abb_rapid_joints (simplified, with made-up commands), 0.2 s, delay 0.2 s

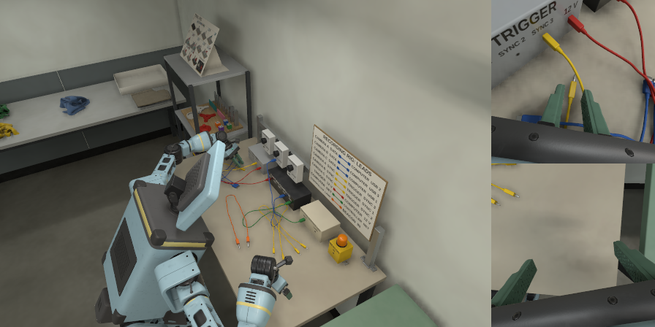R joints 129 92 -72 137 97 -89 31, 385 -372 148, 33 9 -94, 26 -97 0, 110. L joints 120 63 -91 57 128 -69 -71, 634 487 42, 35 -53 -77, -83 -56 0, 25. Torso joints 305. Base. Camera 12 -962 1310, 32 71 -63, 89 -44 -4
T_ROB_R: MoveAbsJ [128.9,92.0,-71.6,136.8,97.0,-89.0,31.1], v10, fine, tool0;
T_ROB_R: g_MoveTo 110.0;
T_ROB_L: MoveAbsJ [119.6,62.8,-90.6,56.6,128.0,-69.3,-70.7], v10, fine, tool0;
T_ROB_L: g_MoveTo 24.7;
Set_torso [304.9];
Set_base [0.0,0.0,0.0];

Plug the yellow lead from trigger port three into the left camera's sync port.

T_ROB_L: MoveAbsJ [116.3,61.6,-89.9,56.4,128.3,-66.5,-71.5], v80, fine, tool0;
